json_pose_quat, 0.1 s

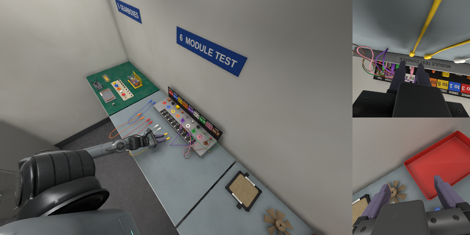R 454 -431 225, 68 -30 -67, -41 -91 0, 94. L 364 389 46, 85 -18 -50, 22 98 1, 25. Base. Head 50 55. Camera 206 56 800, 37 45 -82, 77 -64 0
{"right": {"position": [0.454, -0.431, 0.225], "rotation": [0.086, 0.894, -0.189, 0.396], "gripper": 0.094}, "left": {"position": [0.364, 0.389, 0.046], "rotation": [0.498, 0.095, 0.860, -0.052], "gripper": 0.025}, "base": [0.000, 0.000, 0.000], "head": [0.881, 0.956]}

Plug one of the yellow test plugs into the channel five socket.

{"left": {"position": [0.381, 0.385, 0.030], "rotation": [0.497, 0.096, 0.861, -0.052]}}
